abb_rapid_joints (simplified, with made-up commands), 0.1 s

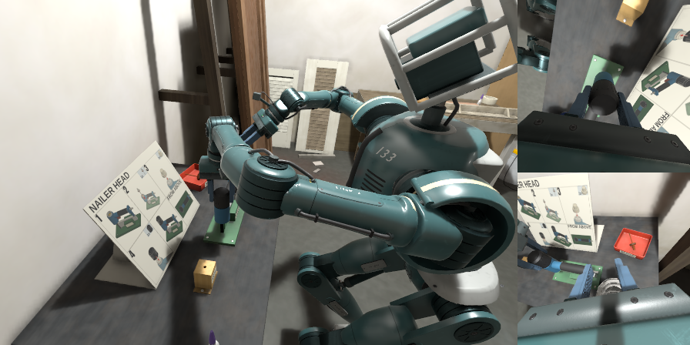R joints 64 79 -55 133 -116 61 39, 465 -256 845, 71 24 -67, 33 -94 1, 40. L joints 101 4 -100 73 -77 84 164, 489 -36 774, 0 0 -100, 99 11 0, 45. Torso joints 180. Base. Camera 340 617 1271, 6 -85 -52, -99 -11 5
T_ROB_R: MoveAbsJ [63.9,78.6,-55.3,133.0,-116.2,60.6,39.1], v10, fine, tool0;
T_ROB_R: g_MoveTo 40.0;
T_ROB_L: MoveAbsJ [100.6,4.3,-100.3,73.2,-77.2,84.1,163.7], v10, fine, tool0;
T_ROB_L: g_MoveTo 44.7;
Set_torso [179.7];
Set_base [0.0,0.0,0.0];

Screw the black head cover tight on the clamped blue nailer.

T_ROB_L: MoveAbsJ [99.8,4.4,-99.1,73.2,-78.3,84.9,144.0], v50, fine, tool0;
T_ROB_L: g_MoveTo 37.8;
